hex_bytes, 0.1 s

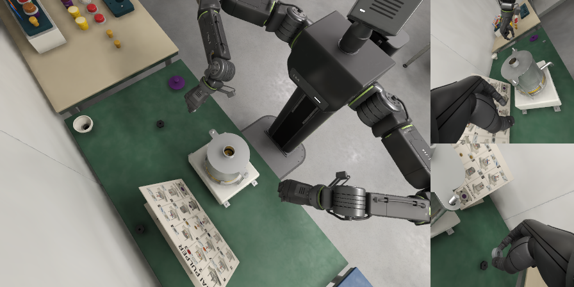R -21 822 459, -17 97 18, -70 1 -71, 6, tips 12 27 105, 13 55 106, 5 37 53, -8 36 47, -18 35 43. L 277 742 131, 0 100 0, 92 0 -40, 12, tips 13 -22 105, 13 -57 105, 5 -37 62, -9 -34 55, -18 -32 50. Base. Camera 1844, 7 93 36, 100 -7 0

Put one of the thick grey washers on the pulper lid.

8FD8277627E48027C6FFF800800800800800800800800800800800800800800800800800800800800800DCC800800800800800800800800800800800800800800800800800800
